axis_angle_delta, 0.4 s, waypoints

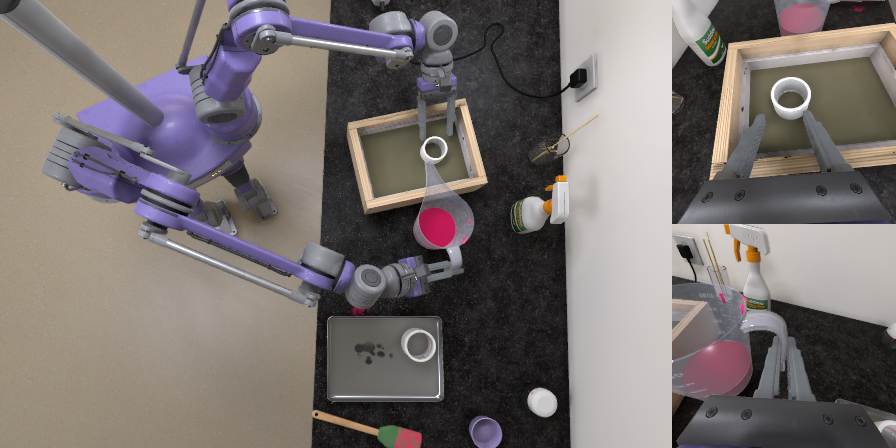R 576 485 125, 24 87 -42, 97 -26 1, 7. L 271 610 78, 68 -19 -71, -27 -96 0, 55. Camera 485 222 1147, -11 6 -99, 45 89 1

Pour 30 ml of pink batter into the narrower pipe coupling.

right position: 0.0 -0.1 0.1; rotation: 0.04 1.00 -0.01 1.0; gripper: 0.0
left position: -0.1 -0.5 0.0; gripper: 7.3
